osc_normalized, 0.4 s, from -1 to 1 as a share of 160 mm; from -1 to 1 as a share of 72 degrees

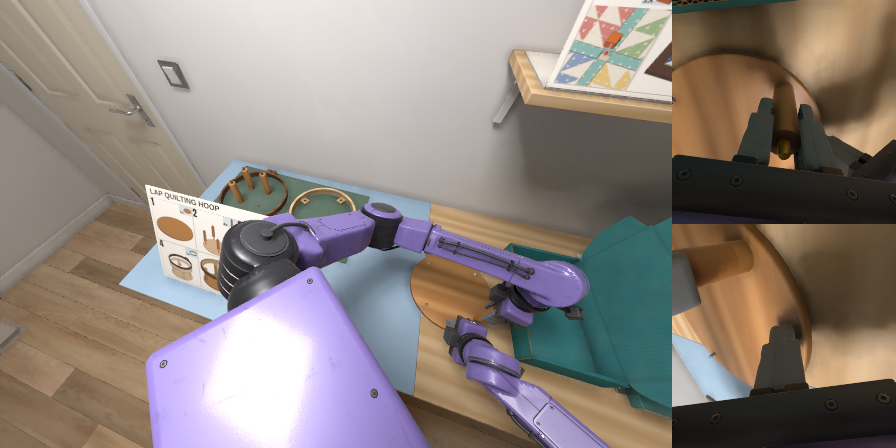R 435 16 877, 44 38 -81, -61 -54 -58, 0. L 511 -14 932, 0 0 -100, -90 -43 0, 24. Base. Head 58 54. Camera 88 62 1532, 31 51 -80, 85 -52 0

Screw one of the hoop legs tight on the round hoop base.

[0.000, 0.000, 0.000, 0.000, 0.000, 0.000, 1.00, 0.000, 0.000, 0.000, 0.000, 0.000, 0.090, 0.17, 0.000, 0.000, 0.000, 0.000, 0.000]
